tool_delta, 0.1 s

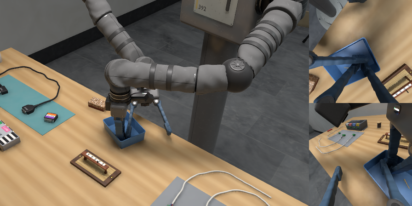R 23 769 841, 14 52 -84, -99 8 -12, 124. L -72 782 837, 0 100 -1, -6 -1 -100, 3. Camera 798, 3 60 80, 100 -6 0

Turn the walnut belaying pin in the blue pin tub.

R498500501500500501500 L500500502500501500497
